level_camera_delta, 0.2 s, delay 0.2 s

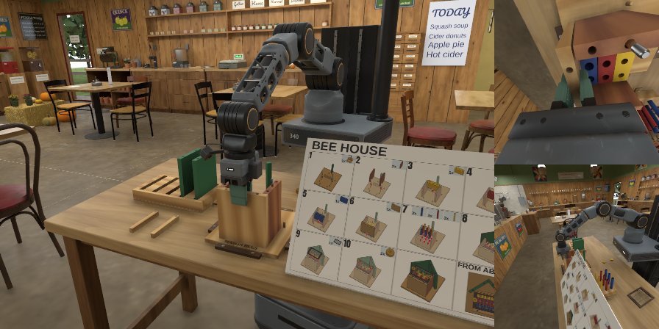R -23 337 732, 0 100 -1, 42 0 91, 14. Base. Camera 468, -1 33 94, 100 3 0

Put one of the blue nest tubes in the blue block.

R500500500500500500515 B500500500
